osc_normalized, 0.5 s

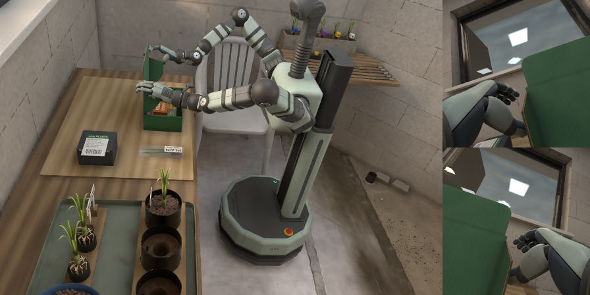R 664 -121 203, 77 46 -44, 60 -30 74, 53, tips 9 7 104, 17 74 106, 3 73 105, -10 74 102. L 663 135 200, 76 -46 -45, -61 -29 -73, 54, tips 10 -7 104, 18 -74 106, 4 -74 105, -10 -74 102. Base. Camera 555 1327 903, -14 -77 -62, -99 7 13

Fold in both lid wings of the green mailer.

[0.024, 0.075, -0.014, -0.081, 0.086, 0.546, -0.45, 0.028, -0.014, -0.004, 0.000, 0.000, 0.000, 0.000, 0.000, 0.000, 0.000, 0.000, 0.000, 0.021, -0.081, -0.010, 0.072, 0.089, -0.547, -0.43, 0.017, 0.008, 0.002, 0.000, 0.000, 0.000, 0.000, 0.000, 0.000, 0.000, 0.000, 0.000, 0.000, 0.000, 0.000]
